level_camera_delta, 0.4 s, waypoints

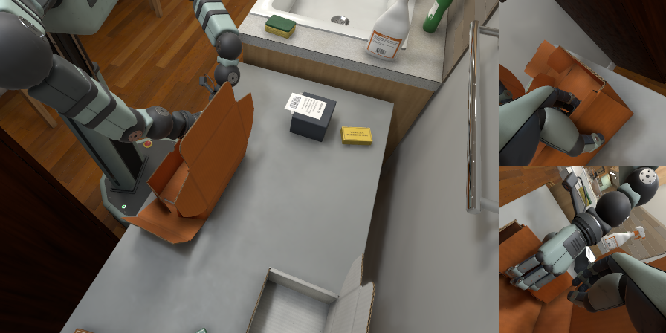R -89 644 510, 33 94 1, 61 -22 76, 6, tips 13 30 105, 18 49 105, 3 48 105, -11 48 102. L -117 735 570, -1 100 -1, 46 1 89, 34, tips 14 -15 104, 17 -61 104, 3 -62 104, -11 -60 102. Base. Camera 773, 0 84 54, 100 0 0

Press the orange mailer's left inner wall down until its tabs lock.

R532524536499497500494t500507499i500493500m500495500r500495500 L499512502501500500485t502469490i500516496m500505499r500503500
